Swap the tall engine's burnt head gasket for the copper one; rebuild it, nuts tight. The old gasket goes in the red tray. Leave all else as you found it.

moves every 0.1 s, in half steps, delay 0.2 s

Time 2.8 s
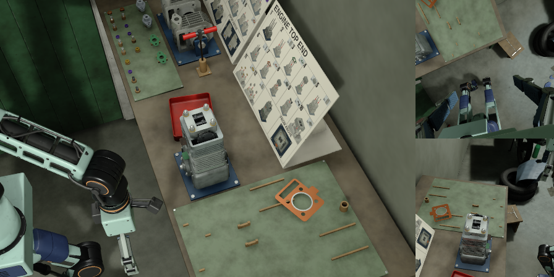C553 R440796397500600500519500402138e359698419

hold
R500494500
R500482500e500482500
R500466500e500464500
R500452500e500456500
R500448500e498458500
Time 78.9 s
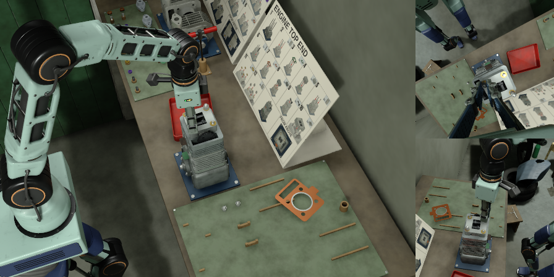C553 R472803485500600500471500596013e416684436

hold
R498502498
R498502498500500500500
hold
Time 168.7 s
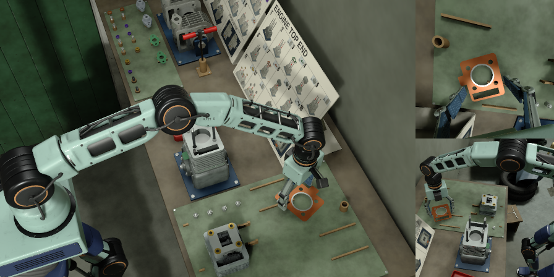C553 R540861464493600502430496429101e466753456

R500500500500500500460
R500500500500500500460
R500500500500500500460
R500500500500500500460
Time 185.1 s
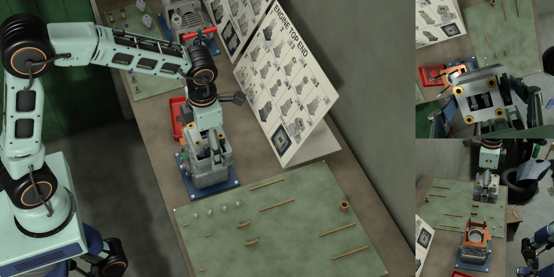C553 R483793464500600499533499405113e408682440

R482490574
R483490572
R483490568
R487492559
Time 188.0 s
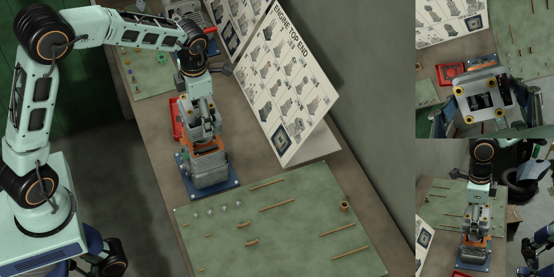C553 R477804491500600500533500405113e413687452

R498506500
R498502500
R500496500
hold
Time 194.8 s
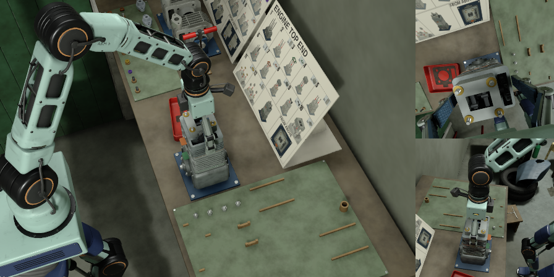C553 R477821491499600500533500406134e419692459

R500502500
hold
R500490500
R500470500
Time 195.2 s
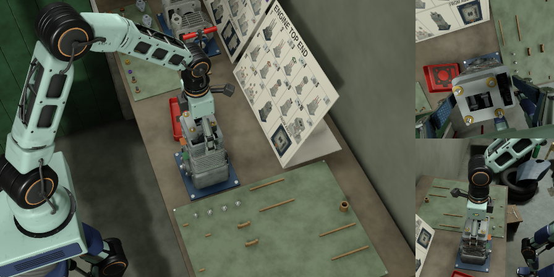C553 R477821491499600500533500406134e419693459

R500444498
R500416498
R498408498500496500500
R501414494500490498500
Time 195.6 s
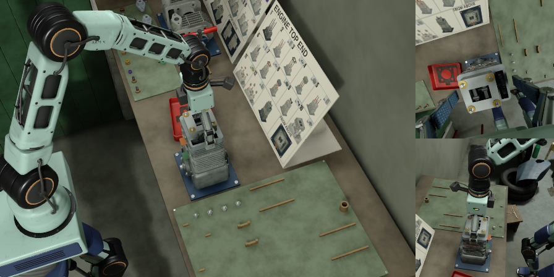C553 R477810491499600500533500406134e415689454

R507440477500484500460
R518468453500482500460
R528488426500478500460
R534498409498474500460
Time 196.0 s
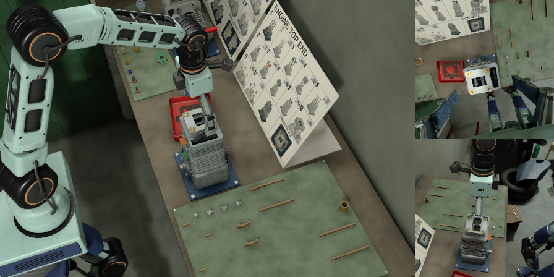C553 R478796486500600500543500410126e410685447

R535502403498472502460
R535506405500472500460
R530520418500474500460
R522538435498476500460
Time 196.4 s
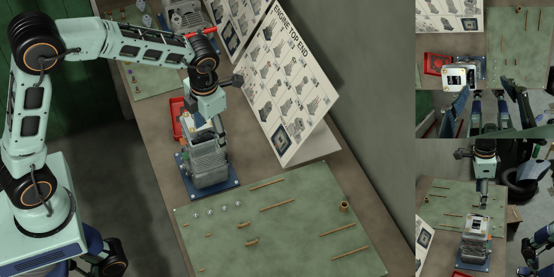C553 R486796466500600501560500420071e412684441

R517564461498478500474
R508584481498478500500
R504598493498478500500
R502606498500480498500
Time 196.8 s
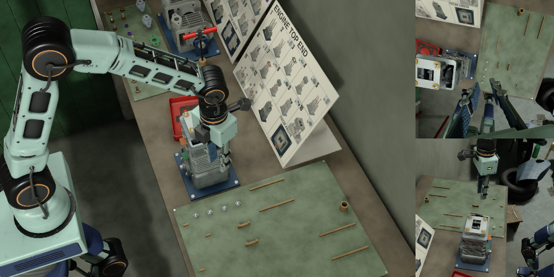C553 R489809456500600500573500432030e419687441

R500608500500480498500
R500606502500480500500
R500604502500480500500
R502602502500480498500
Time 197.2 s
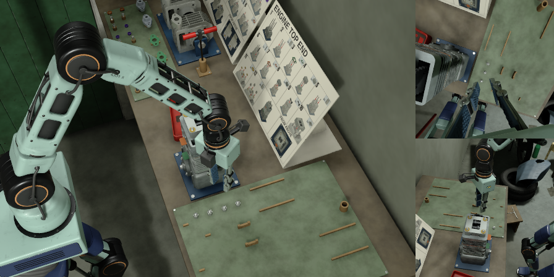C553 R489832456499600500583500444030e433695445

R500588500500484498500
R500568500500488498500e538540512
R502538500500492498500e521524508
R500514500e508508502
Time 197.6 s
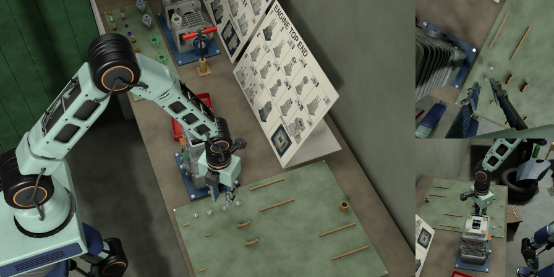C553 R489852456500600500589500455030e445706447

Re502500498
hold
hold
hold
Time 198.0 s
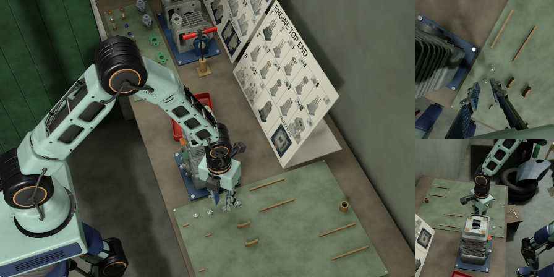C553 R489853456500600500590500456030e446707447

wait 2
R502500502
hold
R500500500
hold
R500502500500500500494
R502512500
R502524498
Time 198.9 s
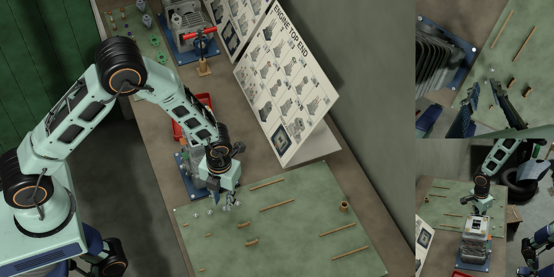C553 R489853456500600500590500456030e446707448

R504528499500498500500
R504524499
R502520500
R500514500
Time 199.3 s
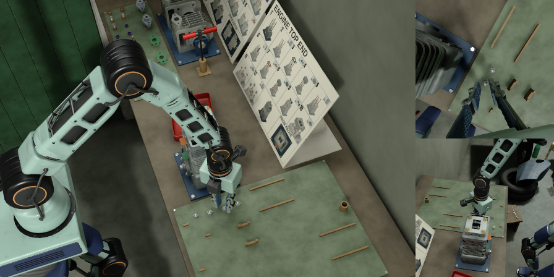C553 R490858456500600500590500457024e449711448

hold
hold
R500502500500500500476
hold
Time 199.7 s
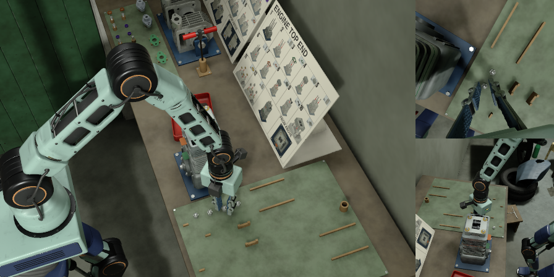C553 R490861456500600500590500457024e450712448

hold
hold
hold
hold
